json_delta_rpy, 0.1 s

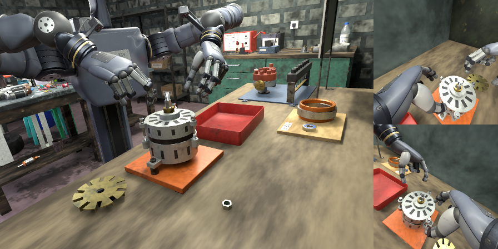R 493 -116 204, -3 31 -95, 89 44 12, 70, tips 15 4 124, 24 90 126, 6 90 125, -10 40 66, -21 39 60. L 531 36 205, -14 -54 -83, -97 24 0, 70, tips 15 -4 124, 24 -89 125, 6 -89 125, -10 -41 66, -21 -39 60. Camera 1002 -344 345, -75 55 -37, 62 78 -9

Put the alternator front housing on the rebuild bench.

{"right": {"position": {"x": -0.4, "y": 0.1, "z": 0.0}, "rotation": {"roll": 1.5, "pitch": 0.9, "yaw": -3.7}}}
